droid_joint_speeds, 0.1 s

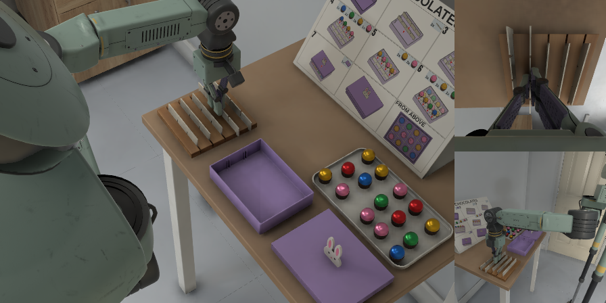R joints -86 100 98 92 81 81 87, 645 356 39, 0 0 -100, -100 4 0, 1. Torso joints 618. Base. Camera 99 -472 1054, 36 53 -76, 82 -57 0

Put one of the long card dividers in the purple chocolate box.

[-0.02, 0.16, -0.14, 0.13, -0.15, 0.12, -0.11, 1.00, 0.000, 0.000, 0.000, 0.00]
